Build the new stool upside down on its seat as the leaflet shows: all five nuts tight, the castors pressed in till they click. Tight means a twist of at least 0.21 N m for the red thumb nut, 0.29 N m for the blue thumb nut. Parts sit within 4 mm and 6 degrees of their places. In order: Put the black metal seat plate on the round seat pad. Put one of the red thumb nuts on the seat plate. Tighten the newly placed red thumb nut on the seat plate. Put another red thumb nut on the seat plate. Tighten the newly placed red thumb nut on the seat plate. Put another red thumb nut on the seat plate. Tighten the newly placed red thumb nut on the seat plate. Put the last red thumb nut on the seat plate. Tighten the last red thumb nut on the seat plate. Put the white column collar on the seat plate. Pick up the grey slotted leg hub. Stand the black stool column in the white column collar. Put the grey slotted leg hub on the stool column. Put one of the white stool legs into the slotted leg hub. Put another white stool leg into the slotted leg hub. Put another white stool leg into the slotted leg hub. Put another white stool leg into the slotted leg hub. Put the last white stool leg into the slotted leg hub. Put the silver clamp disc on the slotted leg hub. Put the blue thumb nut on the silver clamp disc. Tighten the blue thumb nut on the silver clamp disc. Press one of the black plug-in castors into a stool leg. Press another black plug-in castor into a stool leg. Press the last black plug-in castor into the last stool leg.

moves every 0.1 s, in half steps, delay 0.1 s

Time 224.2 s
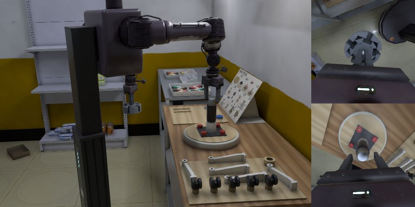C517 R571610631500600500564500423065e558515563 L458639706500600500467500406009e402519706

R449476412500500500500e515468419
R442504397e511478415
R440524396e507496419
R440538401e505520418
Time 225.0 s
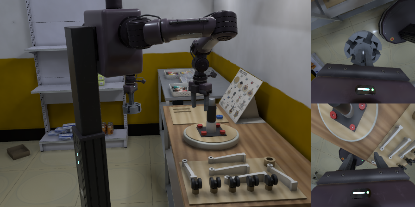C517 R549613593501600500564500423065e561512528 L458639706500600500467500406009e402519706

R446556410e484530436
R450552414e479536431
R454548424e473544428
R466536441
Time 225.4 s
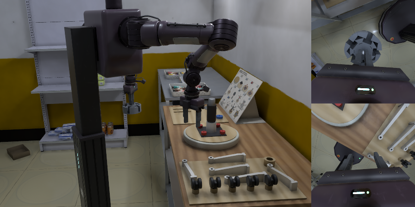C517 R538625574501600500564500423065e557519512 L458639706500600500467500406009e402520706

R476526459
R489512480
R496504493
hold
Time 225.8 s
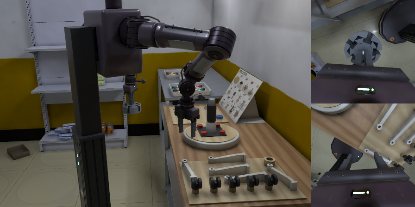C517 R532631565501600500564500423065e553524504 L458639706500600500467500406009e402520706

hold
hold
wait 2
R500500500
hold
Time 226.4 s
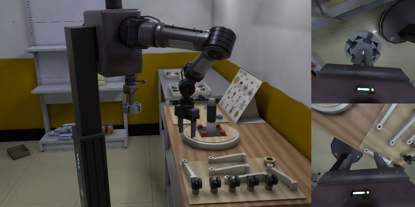C517 R532632565501600500564500423065e553524504 L458639706500600500467500406009e402520706

hold
hold
L521486484500498500500
L548476472500494500500
